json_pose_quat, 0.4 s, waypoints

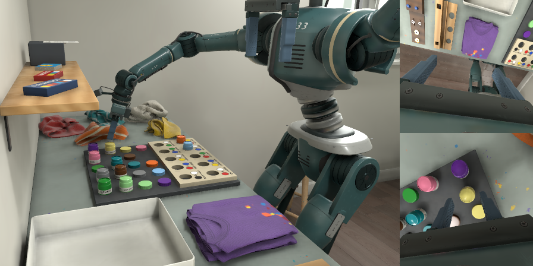R 575 -387 812, 29 -6 -95, -21 -98 0, 52. L 368 303 1161, 0 0 -100, 0 -100 0, 110. Base. Camera 739 903 1213, -35 -89 -30, -93 36 2
{"right": {"position": [0.575, -0.387, 0.812], "rotation": [0.014, 0.983, -0.104, 0.152], "gripper": 0.052}, "left": {"position": [0.368, 0.303, 1.161], "rotation": [0.000, -1.000, -0.001, 0.000], "gripper": 0.110}, "base": [0.000, 0.000, 0.000]}

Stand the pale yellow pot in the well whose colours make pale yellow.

{"right": {"position": [0.579, -0.387, 0.770], "rotation": [0.019, 0.983, -0.103, 0.153]}, "left": {"position": [0.367, 0.303, 1.161]}}
